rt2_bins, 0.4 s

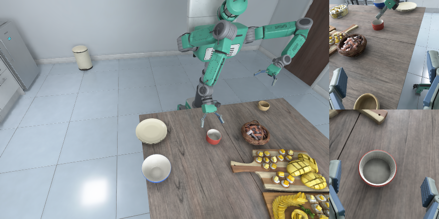R 609 -334 102, 73 -5 -68, -7 -100 0, 116. L 437 141 225, 29 -88 -38, -93 -35 8, 116. Base. Camera 1135 -839 860, -68 25 -69, 33 94 2

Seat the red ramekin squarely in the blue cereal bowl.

0 130 129 126 128 129 128 0 128 128 128 128 128 128 0 128 128 128
